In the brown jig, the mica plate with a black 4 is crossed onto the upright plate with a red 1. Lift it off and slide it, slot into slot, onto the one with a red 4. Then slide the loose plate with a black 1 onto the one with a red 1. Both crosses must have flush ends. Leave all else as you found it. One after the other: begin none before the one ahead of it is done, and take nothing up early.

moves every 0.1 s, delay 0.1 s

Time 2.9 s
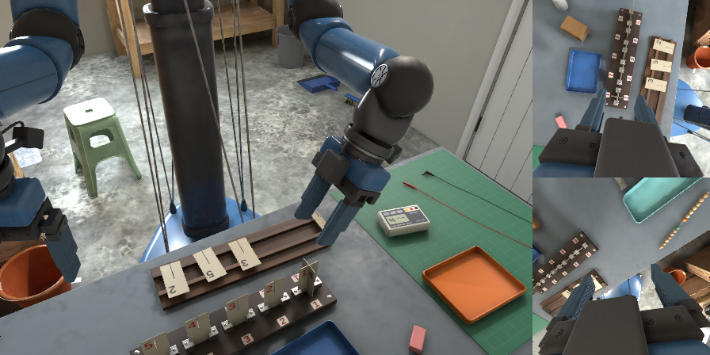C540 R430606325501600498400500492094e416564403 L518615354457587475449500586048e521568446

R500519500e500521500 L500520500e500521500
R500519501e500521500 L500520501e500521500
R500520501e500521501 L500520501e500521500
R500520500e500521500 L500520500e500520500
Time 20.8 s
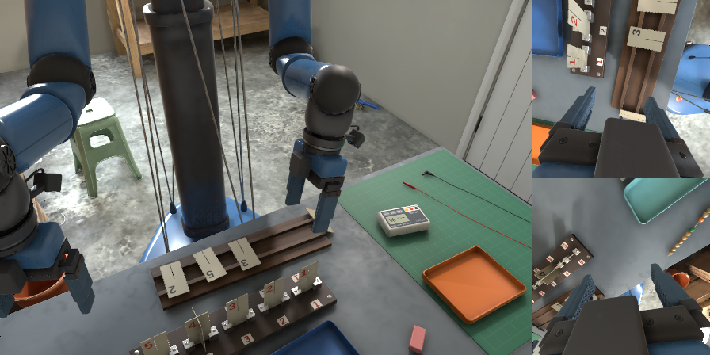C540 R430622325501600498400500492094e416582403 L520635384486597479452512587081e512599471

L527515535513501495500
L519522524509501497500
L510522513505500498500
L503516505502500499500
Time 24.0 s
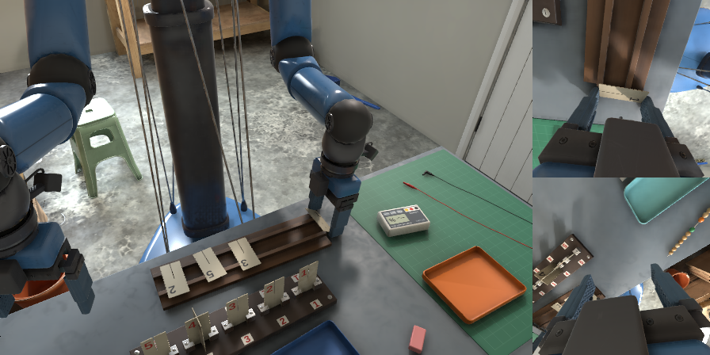C540 R430622325501600498400500492094e416582403 L530654398492600496454500589069e513600477

L498478500500500499500
L490474495503500493500
L480476489507500486500
L472485484510500481500
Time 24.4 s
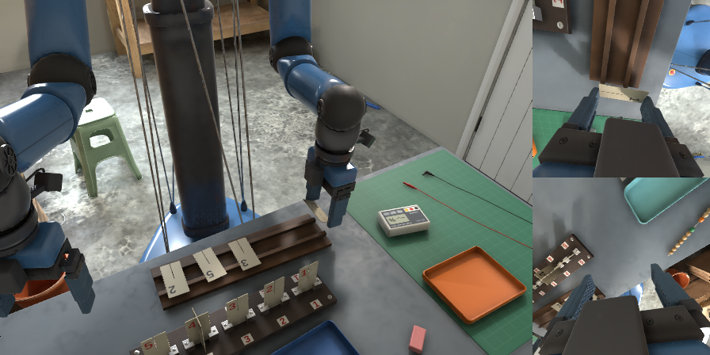C540 R431622325501600498400500492094e416582403 L527645397499600499454501589069e512600476

L468494481511500478500
L467498481511500478500
L468499482510501479500
L474506487508501483500
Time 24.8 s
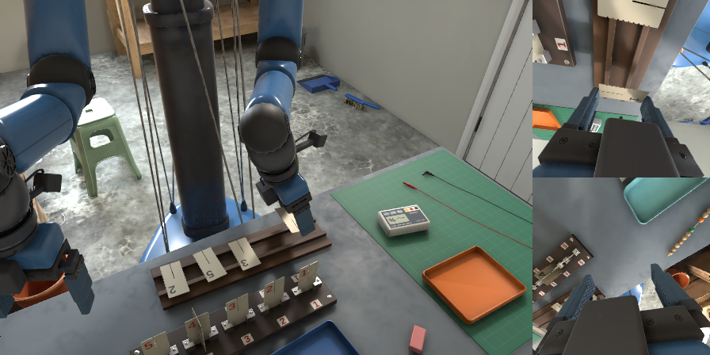C540 R430622325501600498400500492094e416582403 L514643388531594516454500589069e505595460

L482513491505500488500
L491515496502500494500
L497513499
L500508500
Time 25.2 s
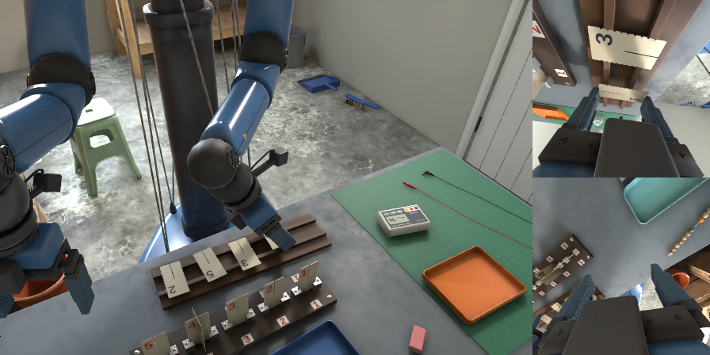C540 R430622325501600498400500492094e416582403 L507648384545586523454500589069e497589449

hold
hold
hold
L500503500
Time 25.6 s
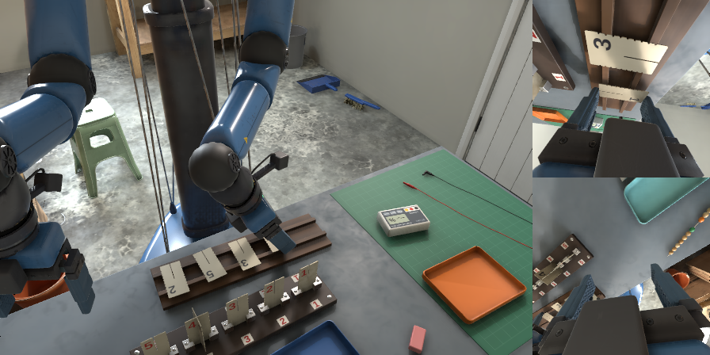C540 R430622325501600498400500492094e416582403 L507649384544587523454500589069e497589449

L500505500
L500503500
L500501500500500501500
hold
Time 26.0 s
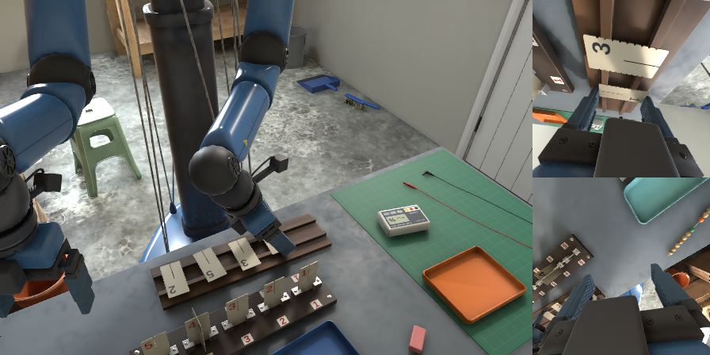C540 R430622325501600498400500492094e416582403 L507651384544587523454500589069e497588448

hold
L500500500500500500512
hold
hold
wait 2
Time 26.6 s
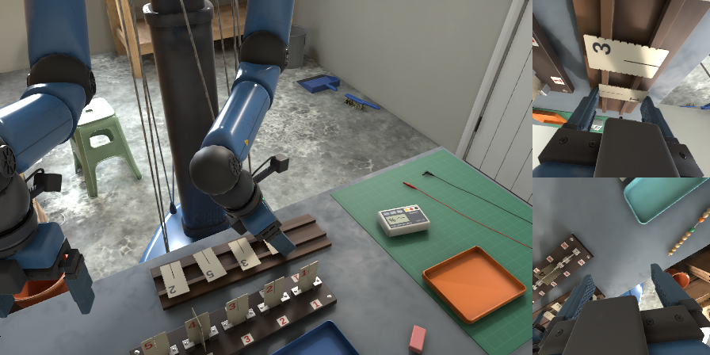C540 R430622325501600498400500492094e416582403 L507651384544587523454500589076e497588448

hold
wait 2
L500489501500503499466
L501480501499507497500
L501485501498516494500
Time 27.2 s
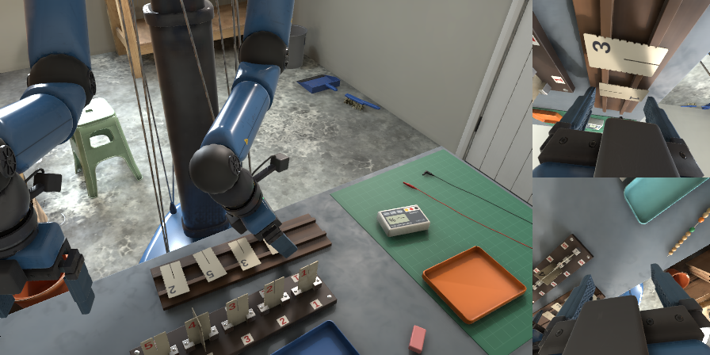C540 R430622325501600498400500492094e416582403 L507649384545587522456500590081e497589449

L500495503497523491500
L500499503497527490500
L499499501497528490500
L499499501496527490500
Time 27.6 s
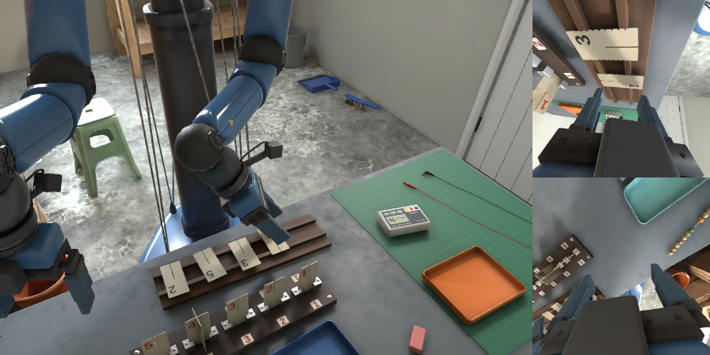C540 R430622325501600498400500492094e416582403 L507645385558581503486507599050e496594460

L498499501496527490500
L498499501496528490500
L497499501496528490500
L497499502496527490500
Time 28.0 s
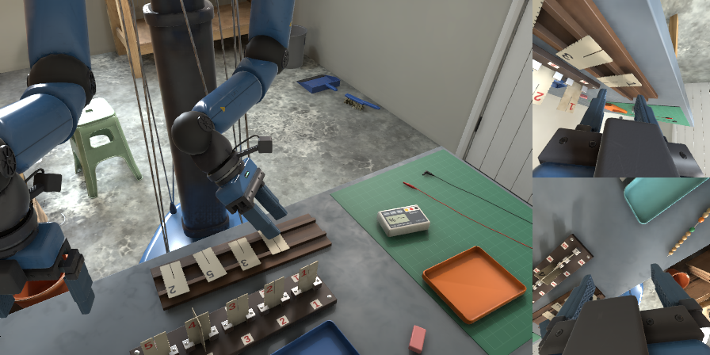C540 R430622325501600498400500492094e416582403 L506644385565571472529511595047e499600475

L496499501496527490500
L495499501496527490500
L494499502496527490500
L495499502497524491500
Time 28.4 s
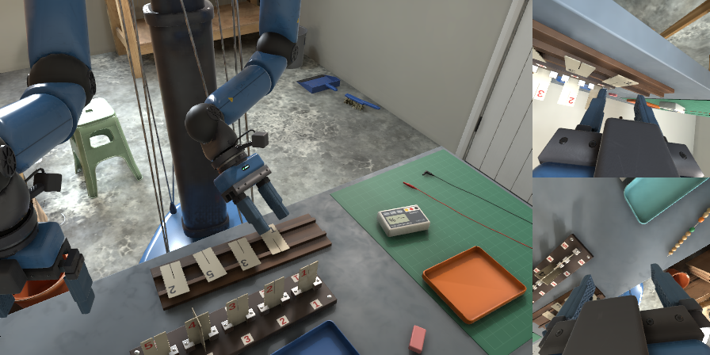C540 R430622325501600498400500492094e416582403 L504644385557559443566508574047e505602491

L496499502497521493500
L496499502498516495500
L497500502499510496500
L499500500499505498500
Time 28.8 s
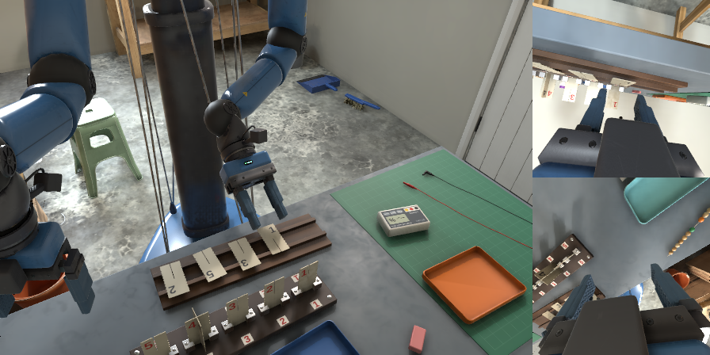C540 R430622325501600498400500492094e416582403 L502644386542551425587501550047e510602502

L500500500
hold
hold
L500506500
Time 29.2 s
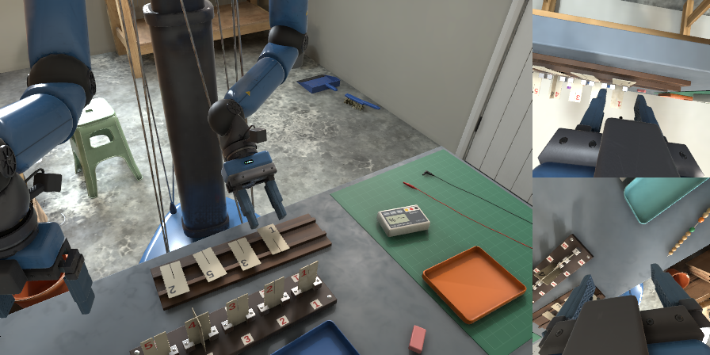C540 R430622325501600498400500492094e416582403 L502644386540550423589500546047e511602504

L500512499
L500513499
L500510500
L500505500
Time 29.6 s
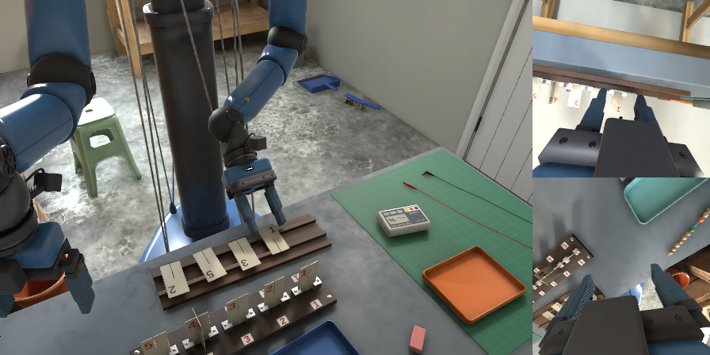C540 R430622325501600498400500492094e416582403 L502648386540550423589500546047e510602503

hold
hold
L500500501500500500481
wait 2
L500499500
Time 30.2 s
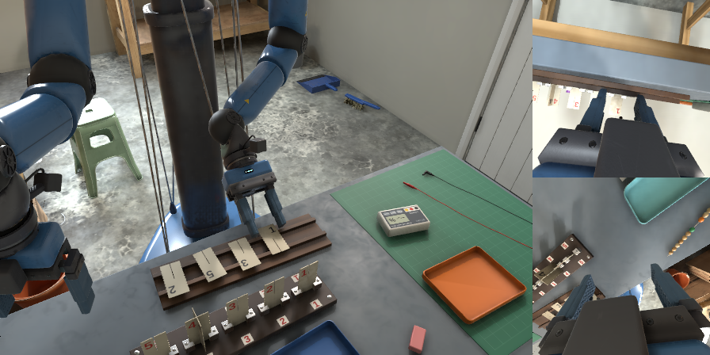C540 R430622325501600498400500492094e416582403 L502649386540550423589500546047e510602503

hold
hold
L500500500
hold
L500500500500500500490
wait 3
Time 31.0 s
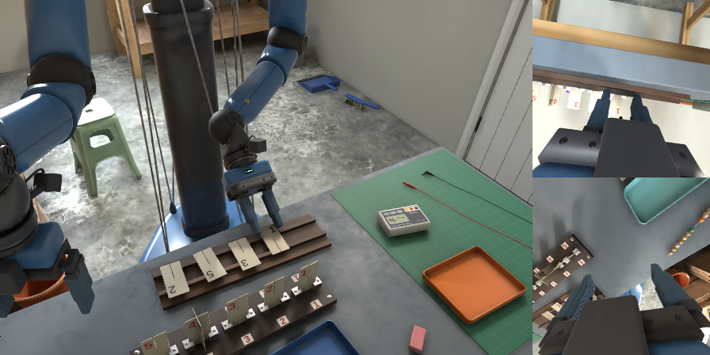C540 R430622325501600498400500492094e416582403 L502649386540550423589500546035e510602503

hold
hold
hold
L500486500
L501473499500498502500
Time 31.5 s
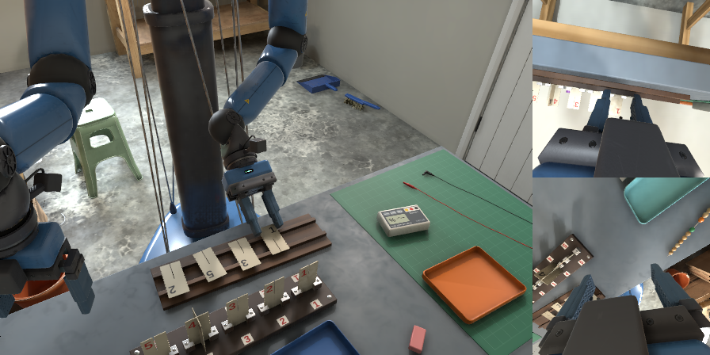C540 R430622325501600498400500492094e416582403 L502649386540550423589500546035e510602503

L504468496501492508500
L507469492503485514500
L509473489504482518500
L509478488505481520500
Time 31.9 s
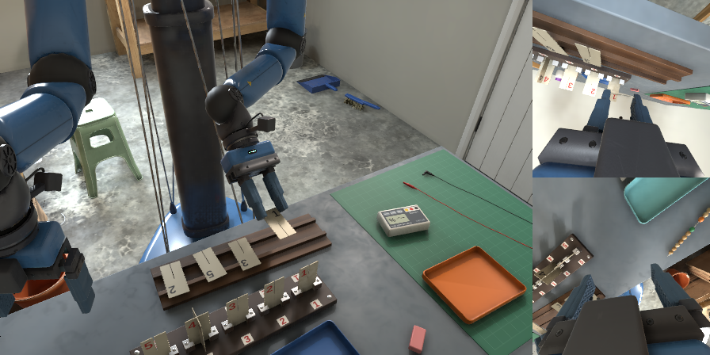C540 R430622325501600498400500492094e416582403 L504635384543558431580512559035e509602500

L509481488505480520500
L508481488505480520500
L508482488505481521500
L508483488505481521500
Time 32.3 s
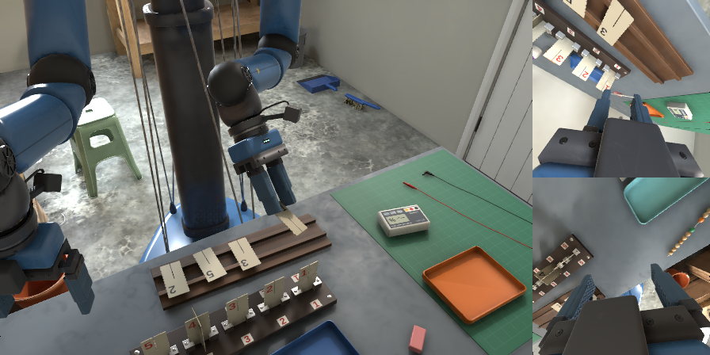C540 R430622325501600498400500492094e416582403 L508626379540575447552529580035e505602487

L508485488505481521500
L507487488505482521500
L507488487505482522500
L507488486505483522500
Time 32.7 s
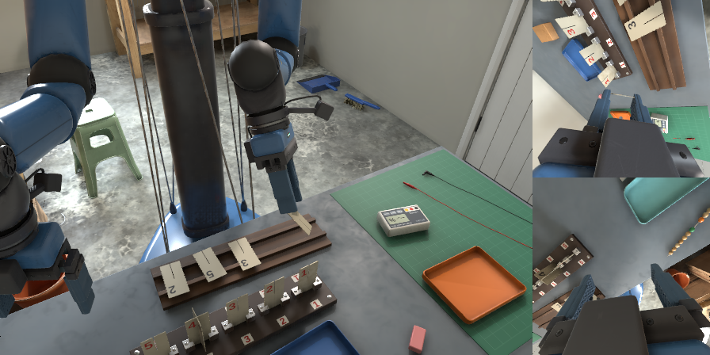C540 R430622325501600498400500492094e416582403 L512620373525589462517535592035e504599471

L507490485505484522500
L507492485505484523500
L507494484505485524500
L507495483505486524500
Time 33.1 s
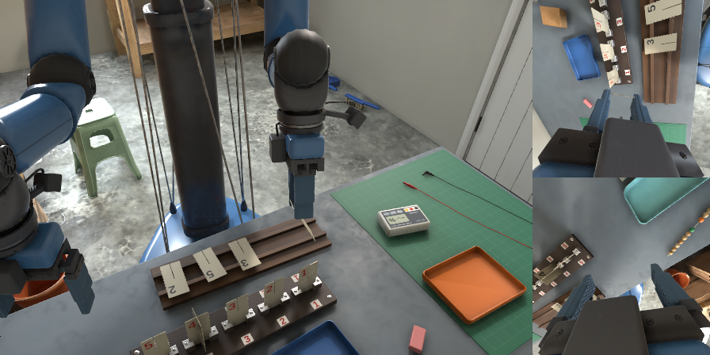C540 R430622325501600498400500492094e416582403 L515616367501596471482528594035e509594457

L507497482505487525500
L507499482505488525500
L506499484504490522500
L506500486503492519500
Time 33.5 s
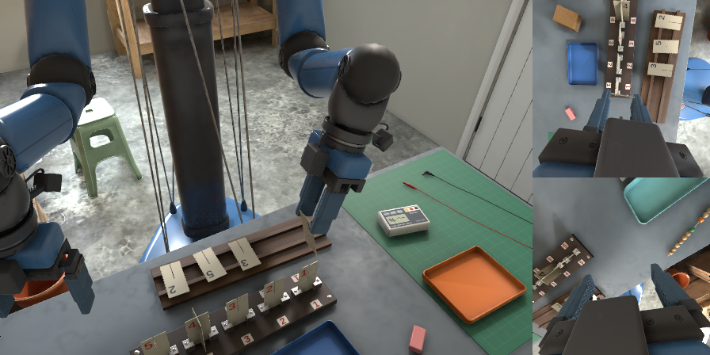C540 R430622325501600498400500492094e416582403 L518616359470592475456510589035e518588448

L504505491502494513500
L502509496501497506500
L500506499500499502500
hold
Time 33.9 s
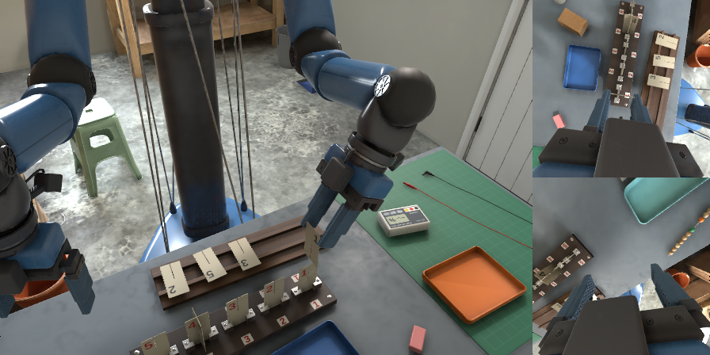C540 R431622325501600498400500492094e416582403 L520618355457587475449500586035e523585445

hold
L500500500
L500501500
L500502500
L500504500
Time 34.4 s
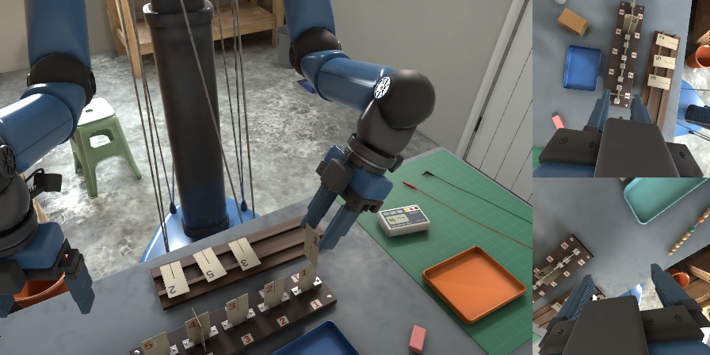C540 R430622325501600498400500492094e416582403 L520618355457586474449500586035e523585445

L499505500
L499505501
L500505501
hold
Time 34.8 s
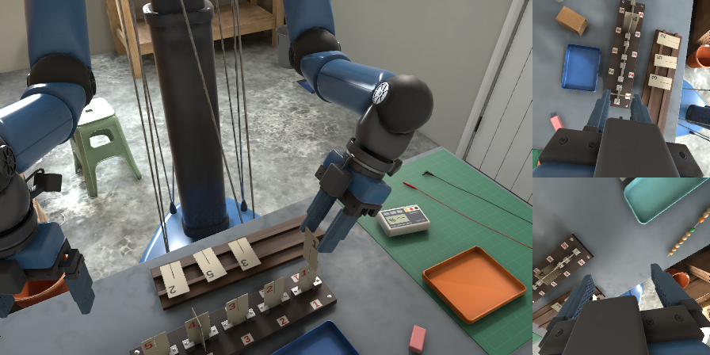C540 R430622325501600498400500492094e416582403 L520621355457586475449500586035e522585445

L500502500
L500502500
L500503500
L500503500
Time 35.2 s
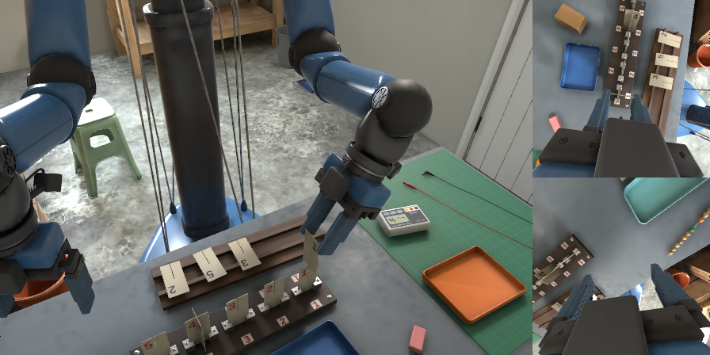C540 R430622325501600498400500492094e416582403 L520622355457586475449500586035e522586445

L500504500
L500505501
L500505501
L500504500
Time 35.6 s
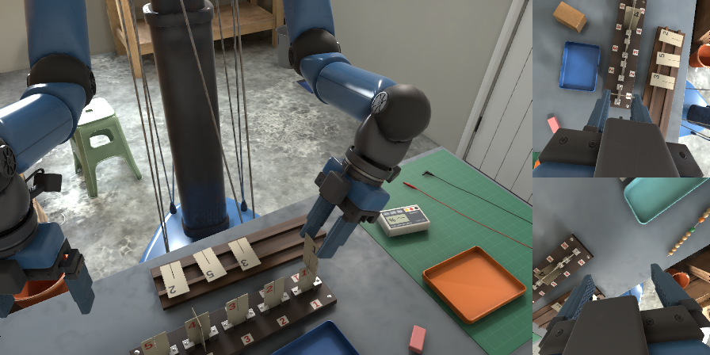C540 R430622325501600498400500492094e416582403 L520624355457587475449500586035e522586446

L500504500
L500505500
L500505501
L500505501
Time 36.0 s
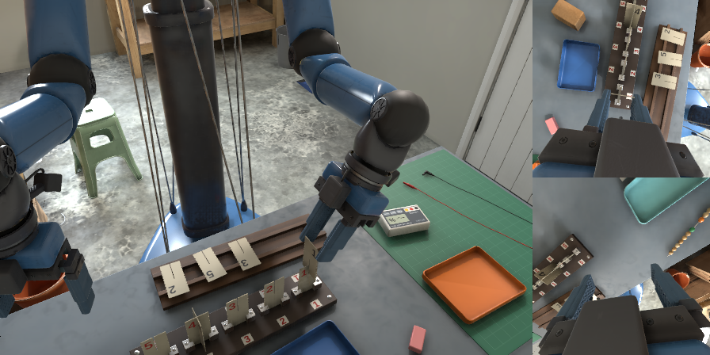C540 R430622325501600498400500492094e416582403 L520626355457586475449500586035e522586446

L500505500
L500504500
L500504500
L500505500
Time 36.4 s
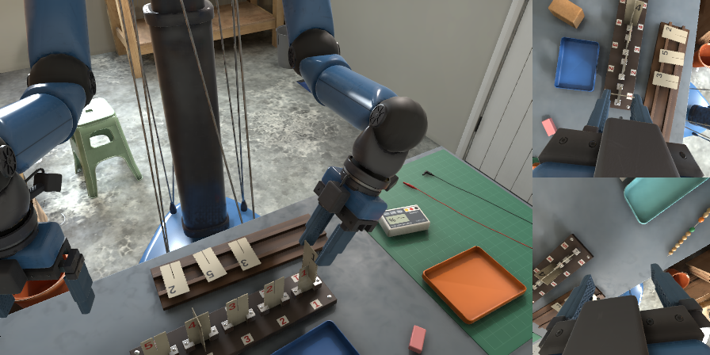C540 R430622325501600498400500492094e416582403 L520628355457586475449500586035e522586446

L500505500
L501503500
hold
L499501501
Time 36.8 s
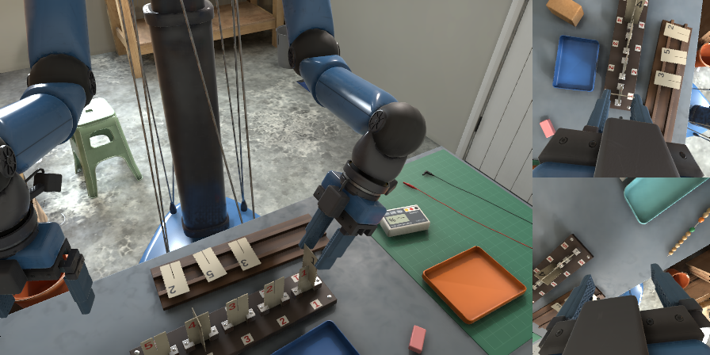C540 R430622325501600498400500492094e416582403 L520630355457586475449500586035e522586446

L498501501
L499501501
L502500499
L501500500
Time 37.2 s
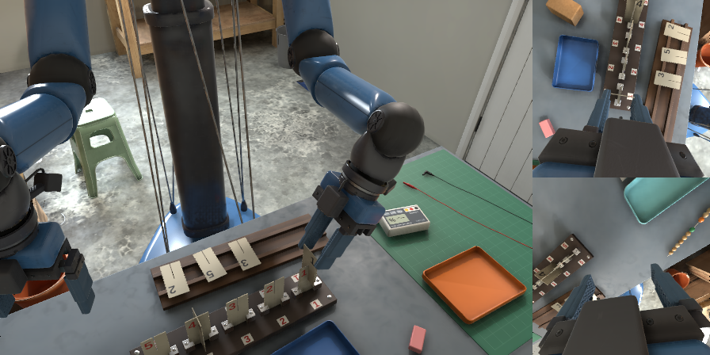C540 R430622325501600498400500492094e416582403 L520631355457587474449500586035e522587447

L499500500
L499502500
L500503500
L500504500
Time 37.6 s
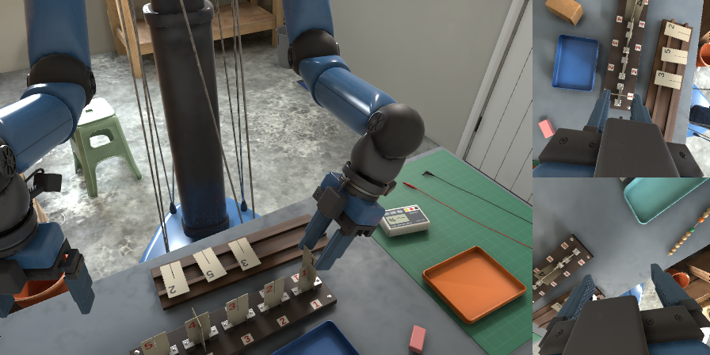C540 R430622325501600498400500492094e416582403 L520631355457587475449500586035e522586447

L500505500
L500505500
L500505500
L500505500
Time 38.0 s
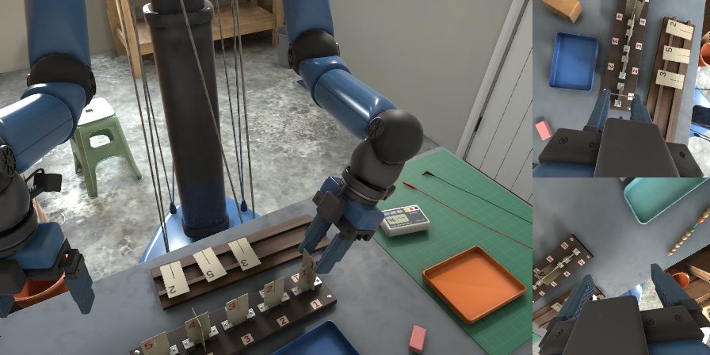C540 R430622325501600498400500492094e416582403 L520633355457586475449500586035e522586447

L500505500
L500504500
L500505500
L500505500
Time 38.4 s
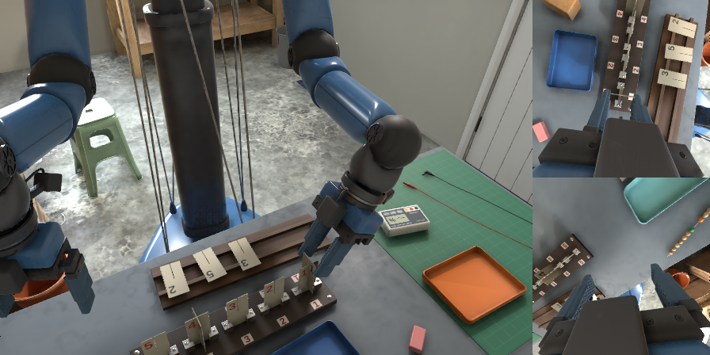C540 R430622325501600498400500492094e416582403 L520636355457586475449500586035e522587447

L500505500
L500505500
L500505500
L500504500
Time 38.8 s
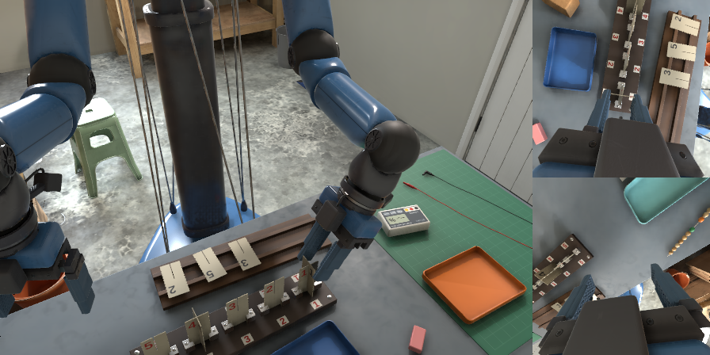C540 R430622325501600498400500492094e416582403 L520638355457586475449500586035e522587447

L500502500
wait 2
L500501500500500500513
L500500500
hold
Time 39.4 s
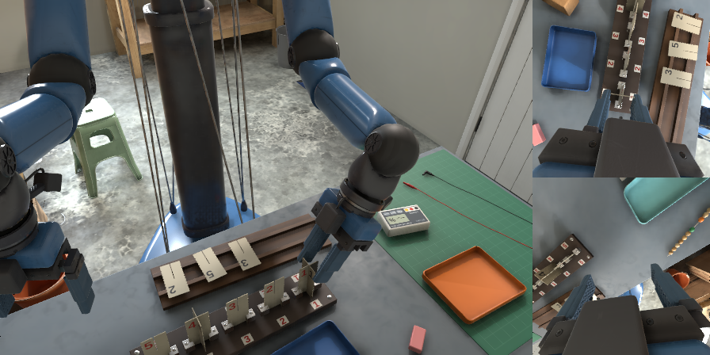C540 R430622325501600498400500492094e416582403 L520639355457586475449500586035e522586447

hold
hold
hold
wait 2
L500488500
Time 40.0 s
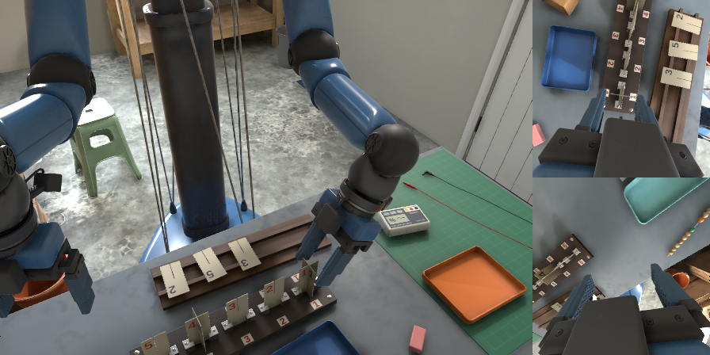C540 R430622325501600498400500492094e416582403 L520639355457586475449500586048e522587447

L500476502
L499467509
L498464517
L498468522
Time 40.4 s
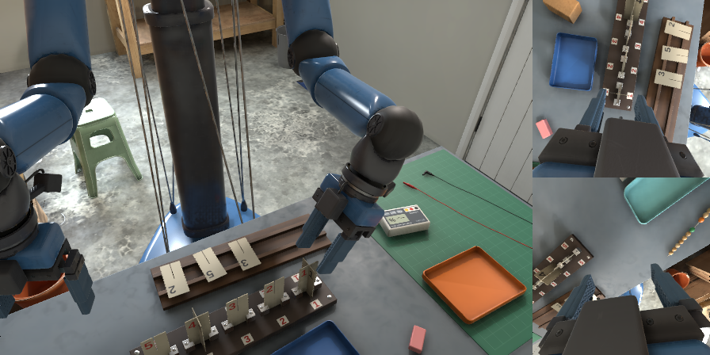C540 R430622325501600498400500492094e416582403 L520630357457586474449500586048e522587448

L498476525
L499484520
L499490513
L499496507
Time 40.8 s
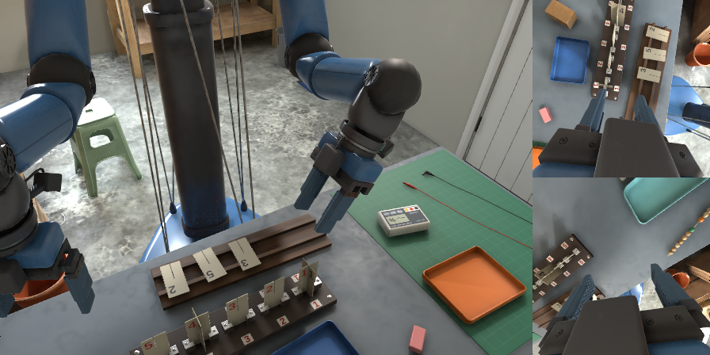C540 R430622325501600498400500492094e416582403 L519619366457586474449501586048e521591454

L500499502
hold
hold
hold
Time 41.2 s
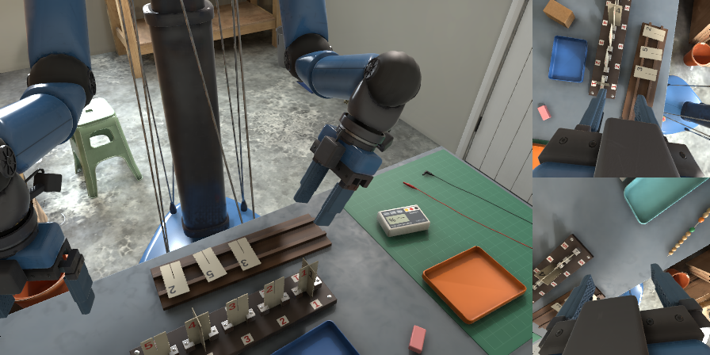C540 R430622325501600498400500492094e416582403 L519618368457586474449500586048e520592455

hold
hold
hold
hold
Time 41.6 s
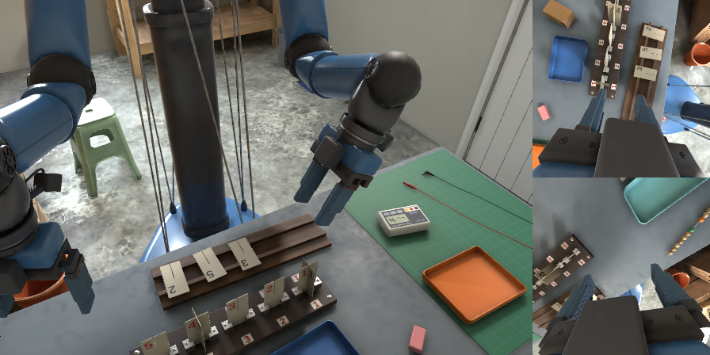C540 R430622325501600498400500492094e416582403 L519618368457586475449500586048e520592455

hold
hold
hold
hold
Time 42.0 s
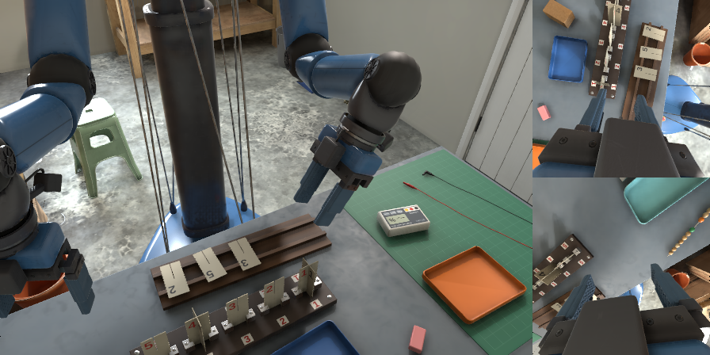C540 R430622325501600498400500492094e416582403 L519618368457586475449500586048e520592455

done
